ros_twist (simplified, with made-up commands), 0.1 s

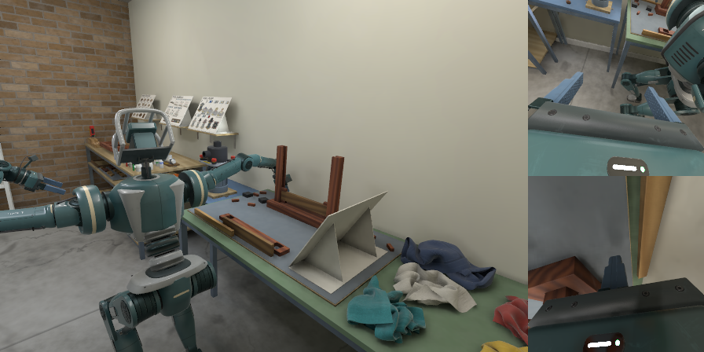R 15 -848 48, -42 -14 -90, 2 -99 14, 0. L 362 258 213, -3 -86 -51, -100 4 -1, 110. Base. Camera -1095 389 620, 71 -65 -26, -67 -74 3

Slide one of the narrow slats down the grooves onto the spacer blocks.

right_twist: {linear: {x: 0.009, y: -0.067, z: -0.005}, angular: {x: -0.55, y: -0.13, z: 0.00}}
right_gripper: {position: 0.000}
left_twist: {linear: {x: 0.000, y: 0.000, z: 0.000}, angular: {x: 0.00, y: 0.00, z: 0.00}}
left_gripper: {position: 0.110}
cmd_vel: {linear: {x: 0.000, y: 0.000}, angular: {z: 0.00}}
